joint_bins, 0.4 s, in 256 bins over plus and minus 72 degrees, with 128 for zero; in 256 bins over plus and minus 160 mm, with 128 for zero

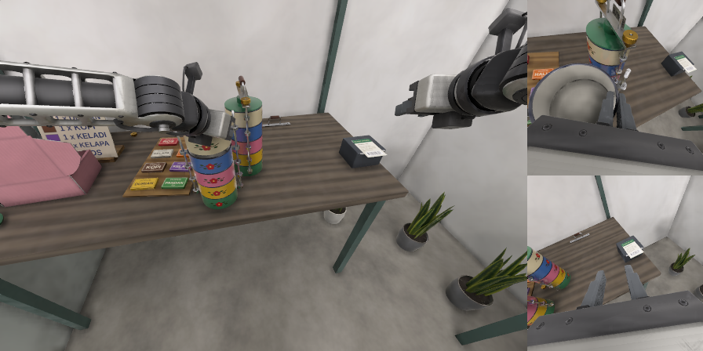R joints 137 79 -122 131 56 -69 -112, 475 -334 335, 81 -14 -57, -18 -98 0, 34. L joints 108 33 -111 105 -125 44 66, 566 46 254, 69 -35 -63, -45 -89 0, 7. Torso joints 383. Base. Head -5 42. Camera 123 -7 503, 74 -6 -67, -9 -100 0

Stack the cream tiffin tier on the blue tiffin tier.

128 128 128 128 128 128 128 80 127 128 128 128 126 128 129 1 128 128 128 128 128 128
